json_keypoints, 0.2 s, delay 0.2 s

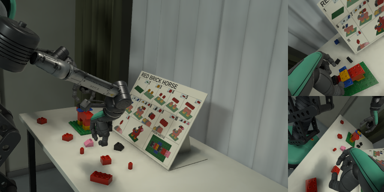R 335 -346 104, -1 1 -100, -6 100 1, 11, tips 18 29 106, 17 66 107, 6 44 74, -10 40 66, -22 39 59. L 418 52 136, 0 0 -100, -100 -8 0, 31, tips 18 -17 119, 15 -83 123, 6 -43 74, -10 -40 66, -22 -39 59. Camera -11 -1219 537, 48 83 -27, 87 -49 6
{"right": {"points": [336.0, -347.0, 223.9, 336.3, -361.6, 103.8, 334.3, -330.4, 104.0], "thumb": [17.7, 28.6, 106.5], "index": [17.4, 66.0, 107.4], "middle": [6.2, 43.9, 74.4], "ring": [-10.0, 39.7, 65.9], "little": [-21.7, 38.7, 59.3]}, "left": {"points": [418.4, 51.8, 256.2, 392.6, 49.8, 136.3, 443.8, 54.0, 136.2], "thumb": [17.7, -16.7, 119.2], "index": [14.5, -82.6, 122.9], "middle": [6.4, -43.5, 74.5], "ring": [-9.7, -40.1, 65.9], "little": [-21.5, -38.9, 59.4]}}

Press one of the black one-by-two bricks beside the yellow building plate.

{"right": {"points": [335.9, -347.0, 223.8, 336.3, -361.6, 103.7, 334.3, -330.4, 104.0], "thumb": [17.9, 28.7, 106.9], "index": [17.9, 65.3, 107.2], "middle": [6.1, 44.0, 74.6], "ring": [-10.4, 39.9, 65.5], "little": [-21.4, 38.7, 59.3]}, "left": {"points": [418.2, 51.8, 255.9, 372.1, 48.2, 136.0, 463.8, 55.7, 135.8], "thumb": [15.4, 12.1, 122.7], "index": [15.3, -105.2, 123.9], "middle": [5.6, -43.5, 73.9], "ring": [-9.7, -40.1, 66.0], "little": [-21.4, -38.9, 59.5]}}
